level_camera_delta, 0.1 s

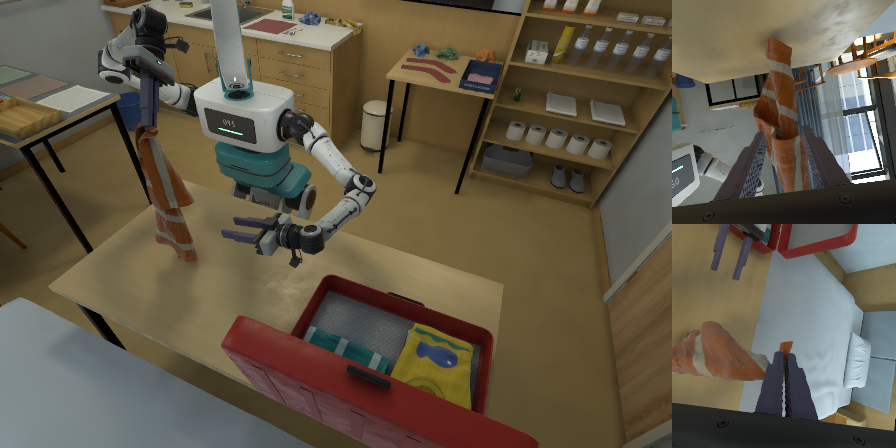R -455 457 841, 1 71 -71, -24 -69 -69, 4. L -277 736 759, -91 20 36, -38 -3 -93, 49. Base. Camera 968, 2 69 73, 100 -3 0

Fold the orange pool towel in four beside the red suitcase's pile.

R500500500500500500498 B500500500
